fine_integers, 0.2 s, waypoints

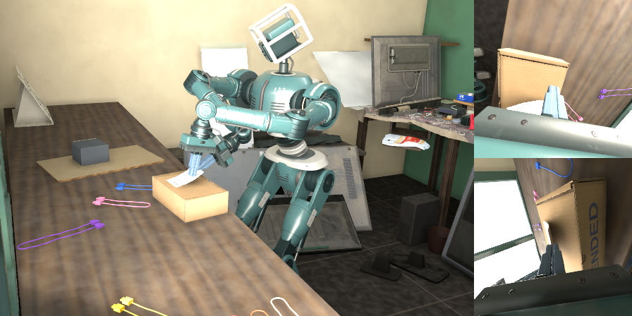R 529 59 917, 85 -18 -50, -49 9 -87, 0. L 634 144 950, 22 -5 -98, 95 -20 22, 0. Base. Camera 1646 1327 1516, -68 -66 -31, -70 71 3
52939,5870,91669,-14542,17617,-10293,0,63407,14400,94970,23037,18630,2084,0,0,0,0

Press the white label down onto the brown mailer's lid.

52259,5999,89949,-14549,17623,-10274,0,62707,6913,92060,23113,18578,2059,38,4,10,-3
